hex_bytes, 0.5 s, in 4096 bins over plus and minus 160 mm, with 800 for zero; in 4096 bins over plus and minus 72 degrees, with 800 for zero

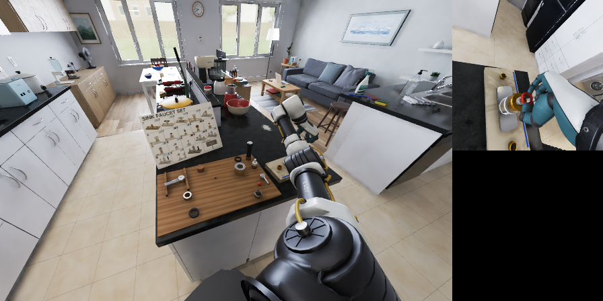R 398 454 626, 0 100 0, 97 0 -23, 14, tips 17 27 106, 17 66 109, 6 45 64, -11 42 57, -22 41 52. Base. Head -42 38. Camera 624, 0 63 78, 100 0 0

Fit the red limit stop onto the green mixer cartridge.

80080492A800800800FFF800800800800800800800800800800800800800800800800800800800800
